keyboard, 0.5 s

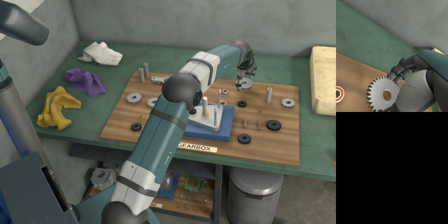R 234 854 1100, -3 100 3, 59 -1 81, 63, tips 15 4 125, 23 82 126, 6 83 125. Base. Camera 930, -5 67 74, 100 7 0

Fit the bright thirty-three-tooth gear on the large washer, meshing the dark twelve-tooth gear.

> a65 r70 s61 q1 x15
